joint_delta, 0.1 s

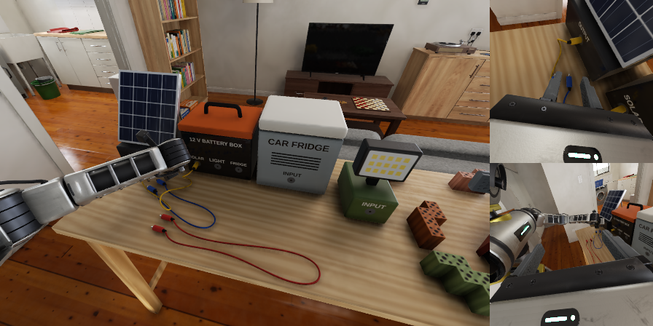R joints 9 30 33 138 -54 87 -22, 263 -170 354, 10 99 -7, 99 -10 -5, 110. L joints 47 49 -58 95 -164 97 96, 522 407 77, 36 65 -67, 87 -49 0, 36. Torso joints 406. Base. Camera 123 22 491, 76 20 -62, 25 -97 0

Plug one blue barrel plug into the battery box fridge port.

R498499499500499501498500 L503495480476500481515494 T501 B500500500
